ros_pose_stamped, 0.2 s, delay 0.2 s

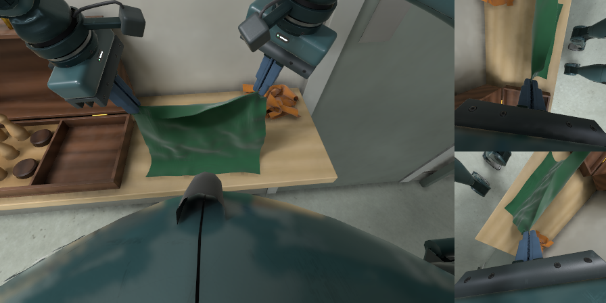R 399 -94 1072, 20 17 -97, 57 78 26, 2. L 397 139 1048, 20 -18 -96, -97 12 -23, 2. Base. Head -5 55. Camera 101 -6 1306, 57 -5 -82, -9 -100 0
right_pose: {position: {x: 0.3991, y: -0.0943, z: 1.0719}, orientation: {x: 0.313, y: 0.941, z: 0.114, w: 0.066}}
right_gripper: {position: 0.0017}
left_pose: {position: {x: 0.3972, y: 0.1389, z: 1.0483}, orientation: {x: -0.649, y: 0.748, z: -0.136, w: 0.018}}
left_gripper: {position: 0.0025}
base: {forward: 0.0000, left: 0.0000, turn_left: 0.000}
head: {pan: -0.089, tilt: 0.960}

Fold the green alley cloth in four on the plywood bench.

right_pose: {position: {x: 0.4239, y: -0.0948, z: 1.0500}, orientation: {x: 0.316, y: 0.941, z: 0.106, w: 0.065}}
right_gripper: {position: 0.0035}
left_pose: {position: {x: 0.4223, y: 0.1382, z: 1.0275}, orientation: {x: -0.652, y: 0.747, z: -0.127, w: 0.019}}
left_gripper: {position: 0.0000}
